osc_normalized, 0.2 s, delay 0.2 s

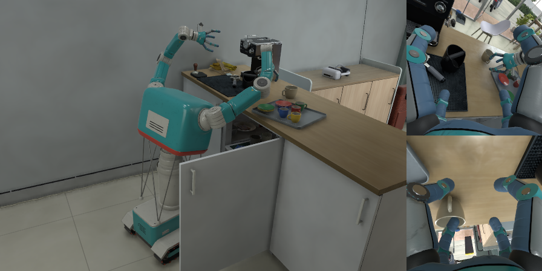R 650 -174 974, 35 7 -93, 77 54 33, 69, tips 0 -41 123, 41 0 123, 0 41 123, -41 0 123. L 491 163 1180, 84 -48 -24, 10 -31 95, 120, tips 0 67 123, 66 0 123, 0 -66 123, -67 0 123. Base. Camera -1139 -1495 1618, 62 66 -43, 74 -67 3

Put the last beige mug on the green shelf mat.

[0.000, 0.000, 0.000, 0.000, 0.000, 0.000, -0.10, 0.000, 0.000, 0.000, 0.000, 0.000, 0.000, 0.000, 0.000, 0.000, 0.000, 0.000, 0.000, -0.001, 0.002, -0.001, 0.000, 0.000, 0.000, -0.90, 0.000, 0.000, 0.000, 0.000, 0.000, 0.000, 0.000, 0.000, 0.000, 0.000, 0.000, 0.000, 0.260, 0.011, -0.066]
